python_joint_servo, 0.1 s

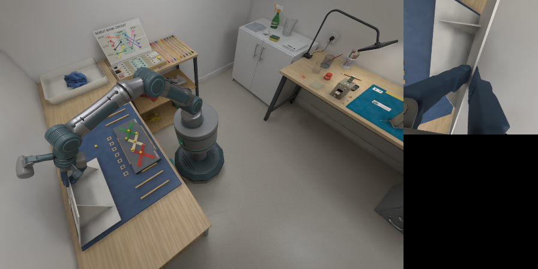R joints -20 31 62 -10 58 111, 737 222 1107, 50 3 -86, 86 4 50, 2. Torso joints 48. Base. Camera 383 719 1778, -29 -48 -83, -84 54 -2
arm.servo_j([-0.355, 0.532, 1.088, -0.177, 1.016, 1.930])
arm.gripper.move(0.002)
torso.move(0.048)
base.move(0.000, 0.000, 0.000)

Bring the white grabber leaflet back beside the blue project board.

arm.servo_j([-0.358, 0.528, 1.120, -0.185, 0.986, 1.940])
arm.gripper.move(0.000)
